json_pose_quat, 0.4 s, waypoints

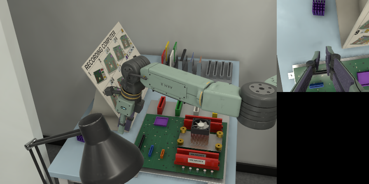R 830 163 84, 26 -4 -96, -14 -99 1, 14. Base. Camera 509 1024 809, 24 -81 -54, -97 -25 -5
{"arm": {"position": [0.830, 0.163, 0.084], "rotation": [0.013, 0.989, -0.069, 0.133], "gripper": 0.014}, "base": [0.000, 0.000, 0.000]}

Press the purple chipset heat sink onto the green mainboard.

{"arm": {"position": [0.943, 0.175, 0.073], "rotation": [0.017, 0.978, -0.096, 0.185]}}
